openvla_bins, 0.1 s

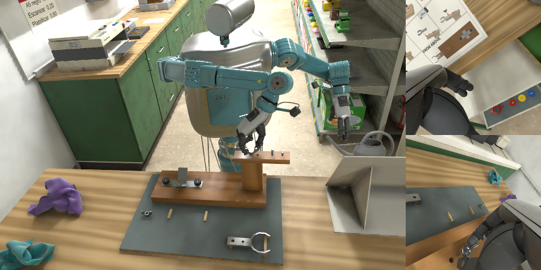R 152 45 948, 13 81 58, -95 27 -17, 11, tips 14 29 123, 15 65 125, 6 45 63. L 524 -27 1184, 12 73 68, -6 -68 73, 96, tips 15 12 123, 21 -106 124, 4 -106 125. Base. Camera 812, -13 -81 -58

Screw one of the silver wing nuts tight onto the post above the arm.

129 128 128 124 103 108 89 129 126 128 128 129 128 128 128 127 128 128 128 128 128 128 255 128 128 128 128 128 128 128 128 128 128 128 128
